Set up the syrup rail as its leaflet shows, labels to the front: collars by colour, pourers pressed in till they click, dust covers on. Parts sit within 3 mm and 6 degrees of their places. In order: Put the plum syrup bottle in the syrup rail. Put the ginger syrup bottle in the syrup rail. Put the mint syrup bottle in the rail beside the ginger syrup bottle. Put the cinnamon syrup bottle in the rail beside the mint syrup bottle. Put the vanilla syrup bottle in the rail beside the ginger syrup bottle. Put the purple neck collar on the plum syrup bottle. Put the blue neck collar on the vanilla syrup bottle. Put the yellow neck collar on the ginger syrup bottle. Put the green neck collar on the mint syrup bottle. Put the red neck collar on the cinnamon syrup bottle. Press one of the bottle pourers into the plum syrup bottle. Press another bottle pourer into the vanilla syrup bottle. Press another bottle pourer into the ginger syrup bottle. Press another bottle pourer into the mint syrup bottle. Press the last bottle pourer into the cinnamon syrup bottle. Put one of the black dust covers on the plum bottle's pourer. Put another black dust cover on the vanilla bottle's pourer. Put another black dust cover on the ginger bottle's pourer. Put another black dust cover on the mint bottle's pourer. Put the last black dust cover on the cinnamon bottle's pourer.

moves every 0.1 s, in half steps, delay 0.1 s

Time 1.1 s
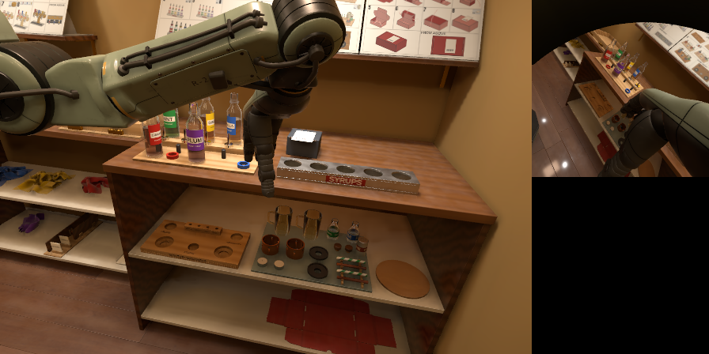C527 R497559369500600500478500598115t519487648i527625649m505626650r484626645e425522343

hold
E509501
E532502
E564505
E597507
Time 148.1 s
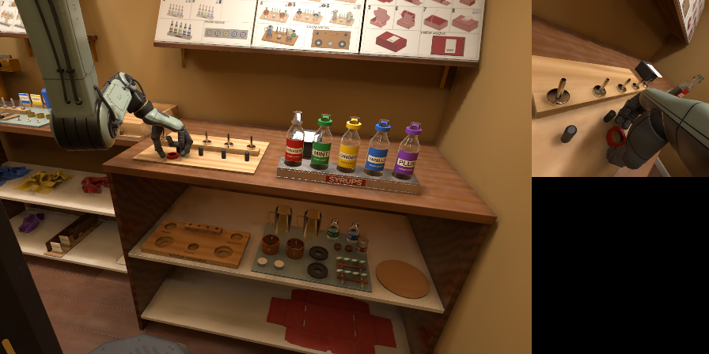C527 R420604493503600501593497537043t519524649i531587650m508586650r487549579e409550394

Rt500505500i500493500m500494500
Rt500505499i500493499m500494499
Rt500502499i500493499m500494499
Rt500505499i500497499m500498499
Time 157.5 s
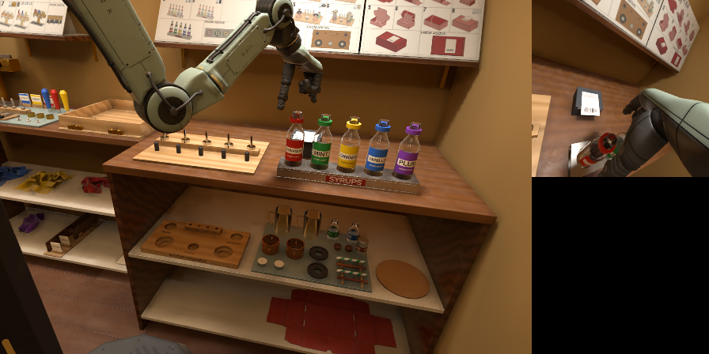C527 R523551474503600502577497564083t519487647i520625648m508553589r487548580e445542407

R490504511t500505501i500499500
R478510522t500509501i500496501
R461526537t500511501i500493501
R448542549502502499500t500511500i500491501
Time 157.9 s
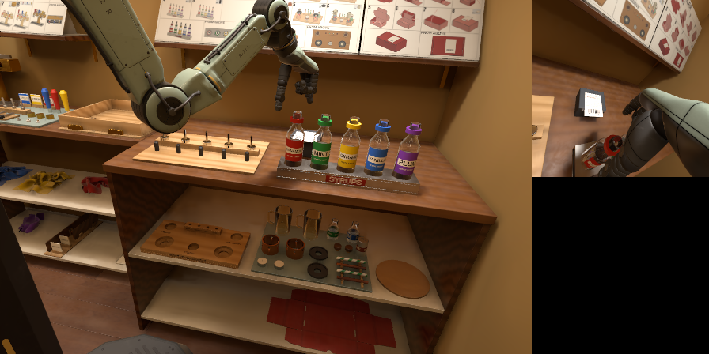C527 R519554479502600502577497564072t520496649i520621649m508553589r487548580e441543408

R440552556t500511500i500490501
R438556557t500511500i500490500
R438556557t500511500i500489500
R440558556t500511500i500489500
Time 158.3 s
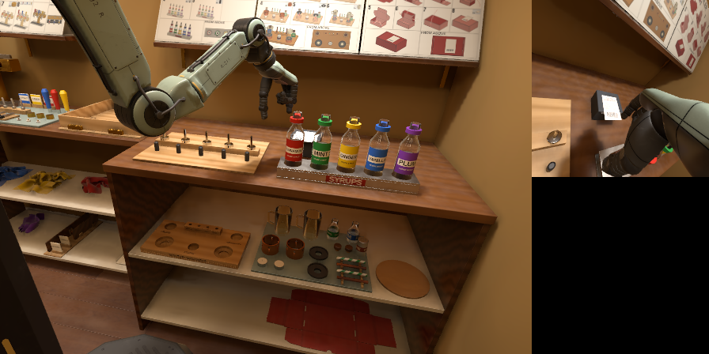C527 R505566492503600502577496563051t520509649i520607650m508553589r487548580e433545408

R443558557502502499500t499511500i499490500
R442560555t500510500i500490500
R446558550502500499500t500509500i500489500
R454550543t500509500i500489500
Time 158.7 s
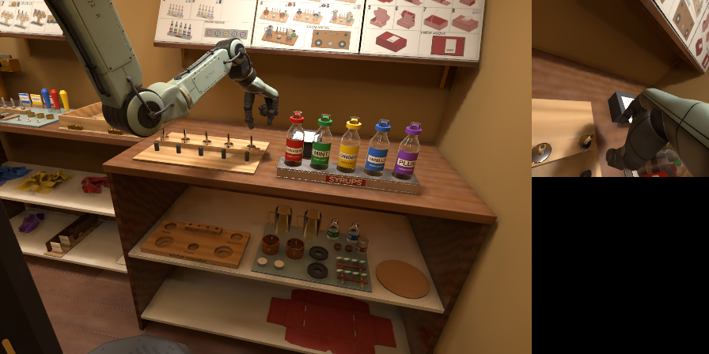C527 R492579504504600502578496562032t519522649i520594650m508553589r487548580e427546409

R468538528502500499500t500509500i500489500
R483524515t500509500i500489500
R494512506t500505500
Rt500503499i500496499r500500499
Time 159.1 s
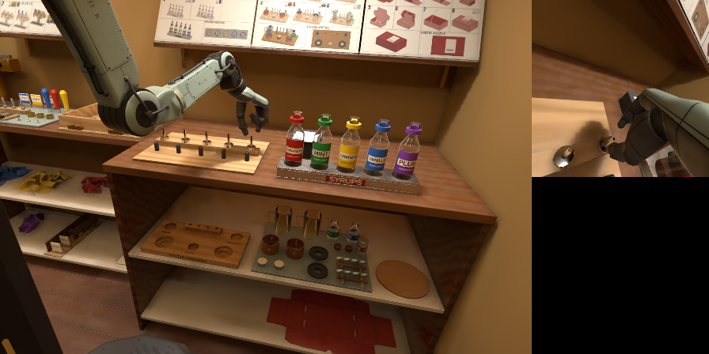C527 R488586508504600503578495562016t519532649i520581650m508553589r487548580e426546409

Rt500499500i500499500r501500500
Rt500502500i500496500r500500501
Rt500503500r500500501
Rt500503500i500497500r499500500
Rt501508498i501493498m500500498r500500497
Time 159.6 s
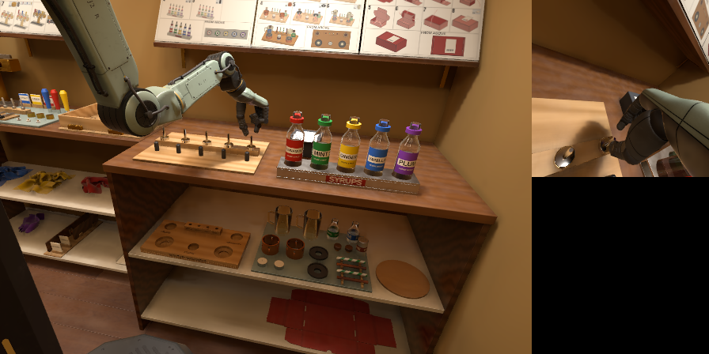C527 R488586508504600503578495562011t520535648i521577650m508553589r487548580e426546409

Rt500501500i500499500m500500501r500500499
R500502500t500502499i500497499m501500500
R502514499t499497501i499503501m500500501
R501526497r500500501
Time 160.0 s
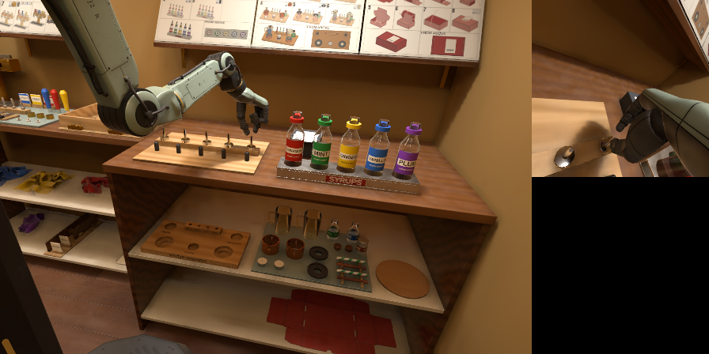C527 R488586508504600503578495562006t520538648i521574649m508553589r487548579e426546409

R501534497
R499534498i500501500
R499532498
R500528500
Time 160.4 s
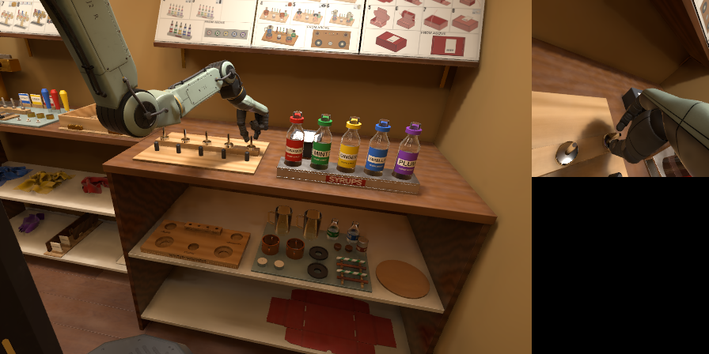C527 R488593508504600503578495562010t519536649i521576650m508553589r487548580e425546408

R500518500
hold
hold
hold
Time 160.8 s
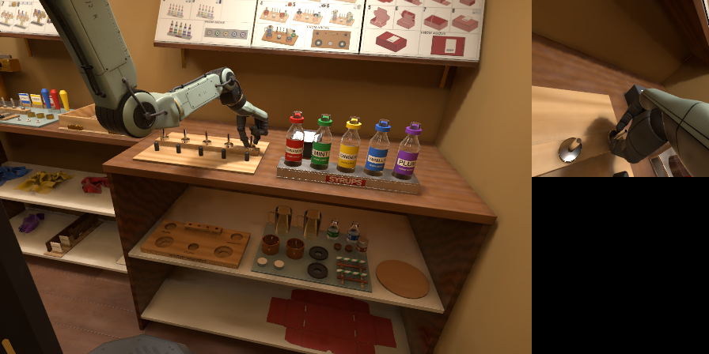C527 R488596508504600503578495562010t519536649i521576650m508553589r487548580e425546408

Rt500504500i500498500
Rt500505500i500496500
Rt500505500
Rt500504500i500496500
Rt500504500i500496500
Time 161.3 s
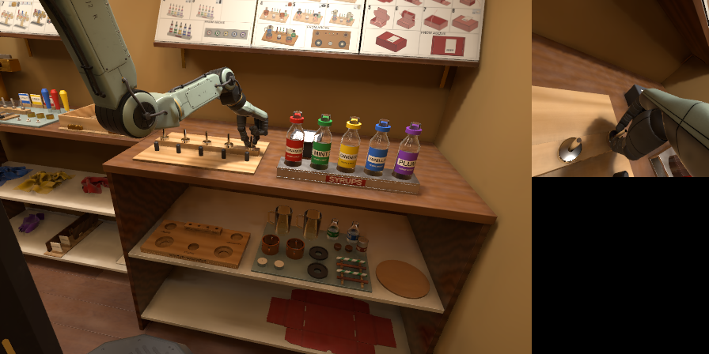C527 R488596508504600503578495562002t519541649i521572650m508553589r487548580e425546408

Rt500504500i501496500
Rt500504500i501496500
Rt500499500i501495500
Rt500504498i500496498r500500499
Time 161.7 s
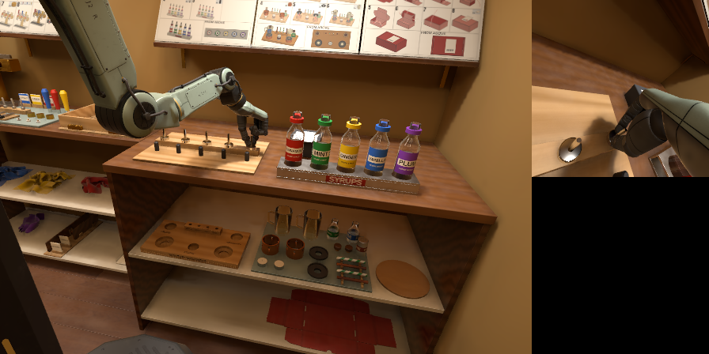C527 R488596508504600503578495562000t519543649i522568651m508553589r487548580e425546408

Rt501510497i501491497m500500496r500500497
Rt502516495i502489495r500500496
Rm500500496
Ri502488496m500500496r500500497
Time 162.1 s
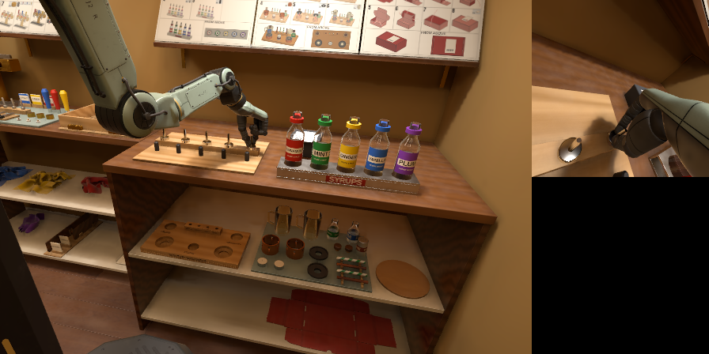C527 R488596508504600503578495562000t519545648i522567650m508553585r487548576e425546408

Rr500500497
Rm500500496r500500497
Rm500500496r500501497
Rr500501497
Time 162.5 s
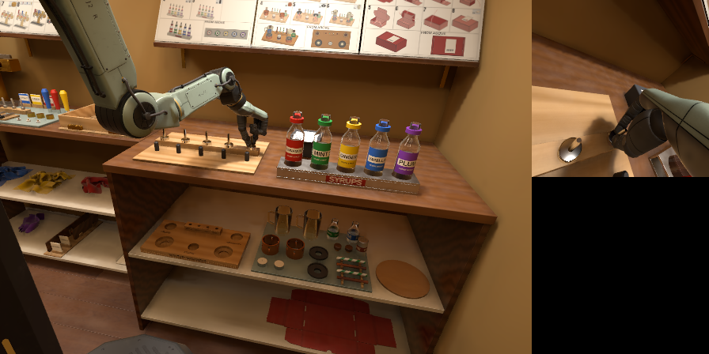C527 R488596508504600503578495562000t519545648i522567650m508553580r487549572e425546408

R500492500m500500497r500501497
R500478500m500500497r500501497
R503464498
R508454498m500501498r500501498
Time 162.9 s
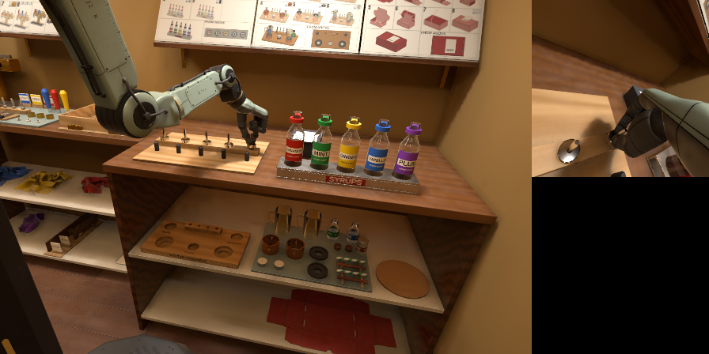C527 R488592508504600503578495562000t519545648i522567650m508553577r487550569e425546408

R526448489500502500500
R552446479500504500500
R575446470500506500500
R584448465500506500500
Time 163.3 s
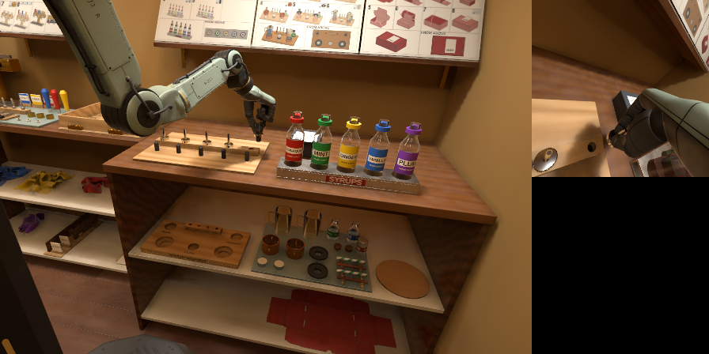C527 R499580504504600504580494560000t519545648i522567650m508554576r487551568e430545410

R587450463500506500500
R590452464498506501500
R592456463497508499500
R592458463499508498500
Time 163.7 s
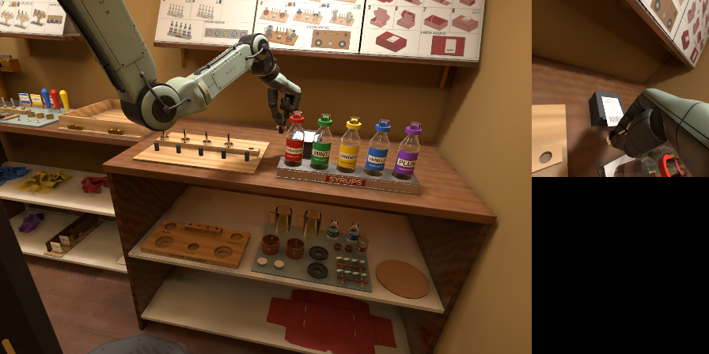C527 R519570495504600503583495556000t519545648i522567650m508554576r487551568e439542413

R589458462500506500500
R589456462500506500500
R589456462499506498500
R590456464499508498500
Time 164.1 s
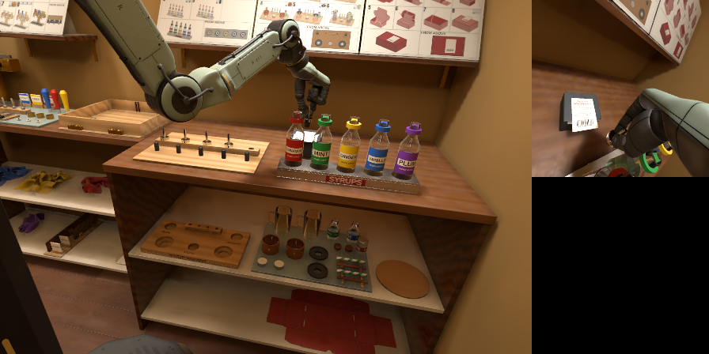C527 R539560487504600503585495552000t519545648i522567650m508554576r487551568e452537415

R592456463500508500500
R591456461502506499500
R589458462501506497500
R589458462499508498500
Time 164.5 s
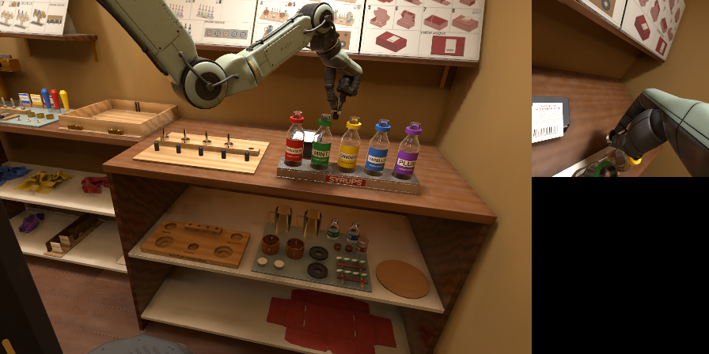C527 R559551478504600503588495548000t519545648i522567650m508554576r487551568e465528416

R590456464499508498500
R590456464499506498500
R592458463499506498500
R592460460502508499500
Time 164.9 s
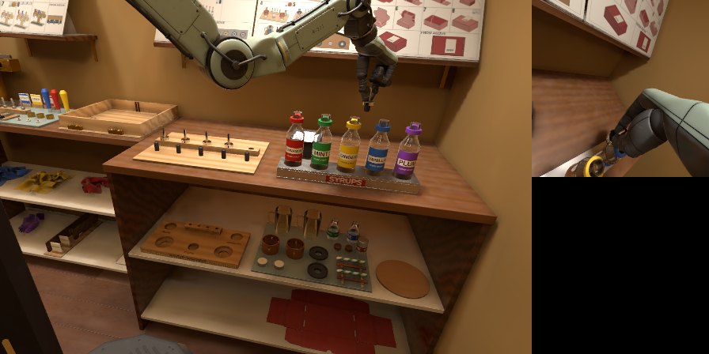C527 R580541470504600502590496543000t519545648i522567650m508554576r487551568e480516416

R592468460502508499500
R592480463501506497500
R584498465501506497500
R569524471501506497500
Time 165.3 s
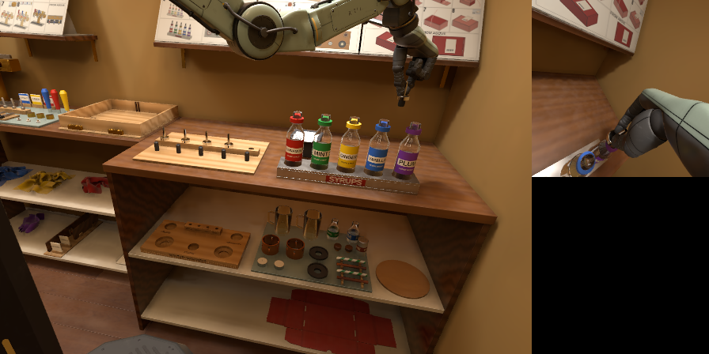C527 R600537461504600502592496539000t519545648i522567650m508554576r487551568e494501414

R551540480t503513496r500501500
R526540489
R508530498501502497500
R499516503
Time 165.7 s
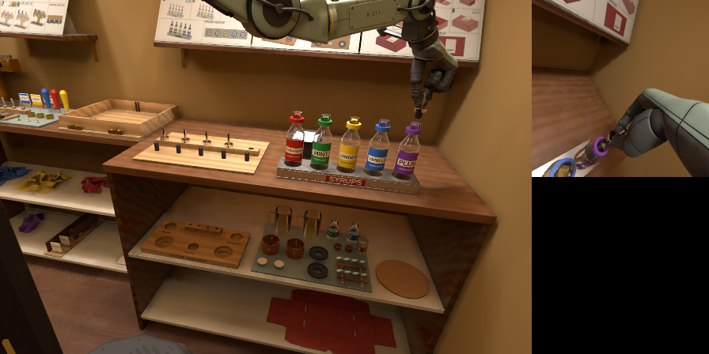C527 R607545458504600502593496537000t520545648i522567650m508554576r487552567e498495413

hold
R498500501499500498500
hold
hold
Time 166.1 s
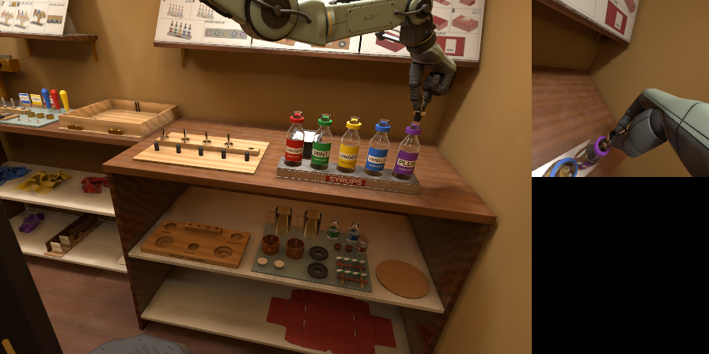C527 R607546458505600502593495537000t520545648i522567650m508554576r487552567e497496413

hold
R498502501
R498506501
R499510498
R499510498
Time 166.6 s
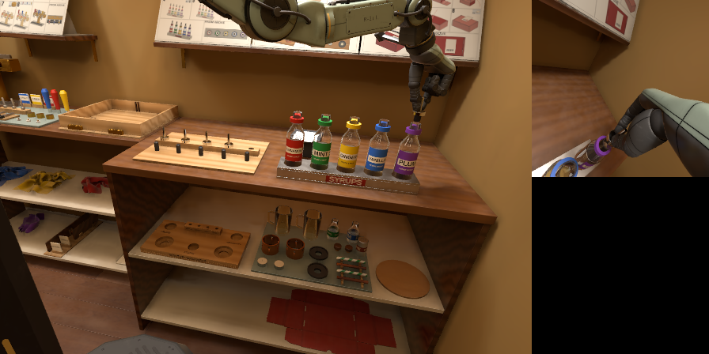C527 R607547458505600502593495537000t520545648i522567650m508554576r487552567e497496413

R500510500
R500510500
R500510500
R500510500
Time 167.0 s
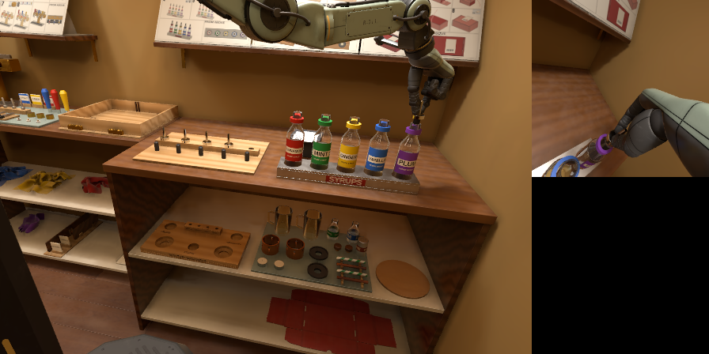C527 R607549458505600502593495537000t520545648i522567650m508554576r487552567e497497413

R500510500
R500508500
R500508500
R500510500
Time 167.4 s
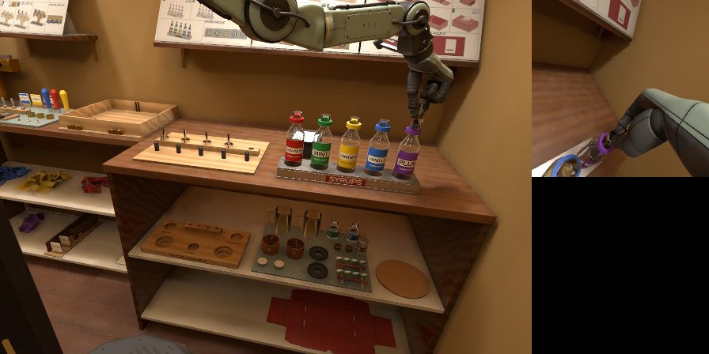C527 R607551458505600502593495537000t520545648i522567650m508554576r487552567e497496413

R498510501
R500510500
R500514500
R500518500
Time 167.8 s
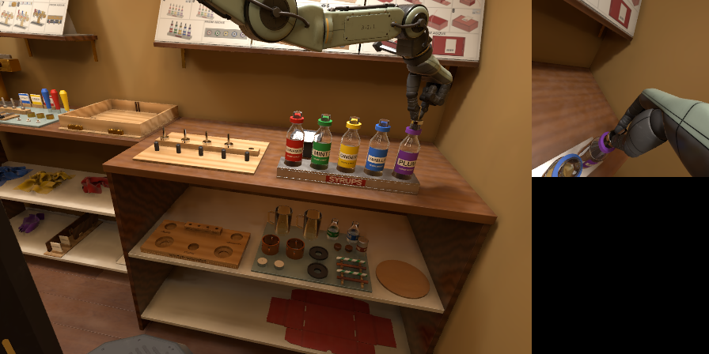C527 R607552458505600502593495537000t520545648i522567650m508554576r487552567e497496413

R500520500
hold
hold
R500512500t502508497i501492497
R500504500t500502499i500498499
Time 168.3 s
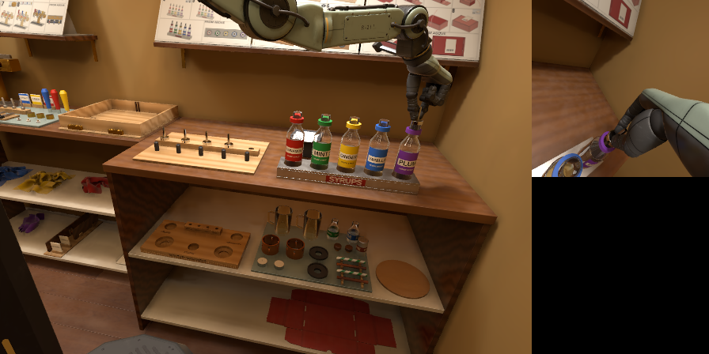C527 R607552458505600502593495537000t520545648i522567650m508554576r487552567e497496413

R501500502t500499500i500501500
R500498500
R498496501t500499500i500501500
Ri500501500
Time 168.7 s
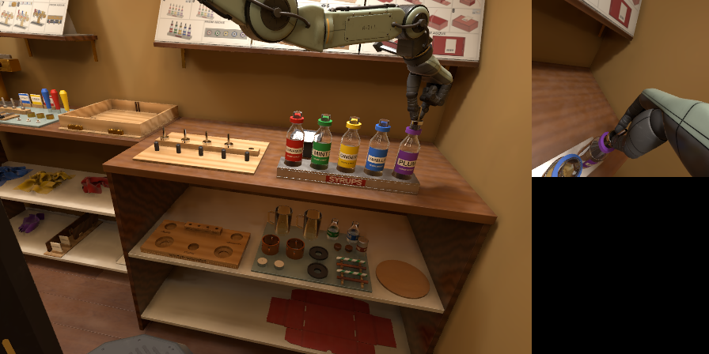C527 R607552458505600502593495537000t520543648i522569650m508554576r487552567e497497413

R500498500t500496500i499504500
Rt500493500i499507500m500498504r500498504
Rm500499504r500499506
Rm500499509r500499506
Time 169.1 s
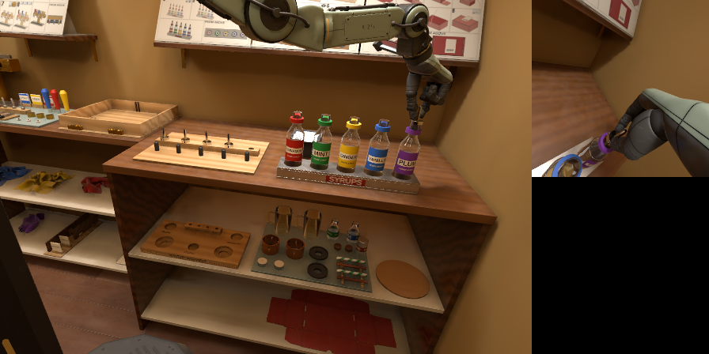C527 R607552458505600502593495537006t519538648i521574650m508553578r487550570e497496413

Rm500501506r500499507
R500492500m500500504
R500478500m500500503r500499505
R500466500m500500503
